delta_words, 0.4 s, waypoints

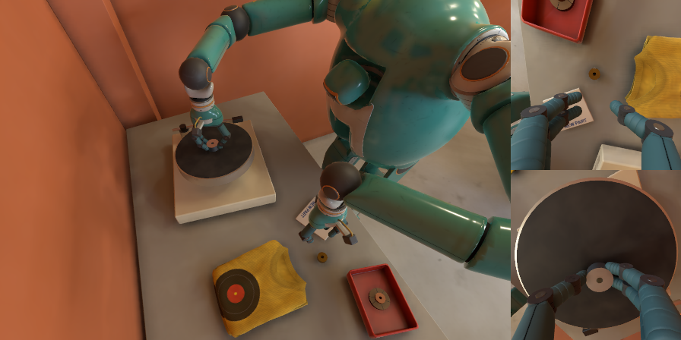R -155 538 540, 0 100 1, -99 0 16, 25, tips 0 -18 145, 12 21 146, -12 26 146. L 136 609 273, 0 100 1, -91 0 -42, 39, tips 0 29 146, 12 -28 146, -12 -28 147. Base. Camera 1447, -4 78 63, 100 5 0

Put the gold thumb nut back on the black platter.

R up 3 tipaway 0 close 14t500540472i500465483m500464484 L right 18 down 40 near 26 ccw 3 close 1t500501499i500500500m500500500 B499499500
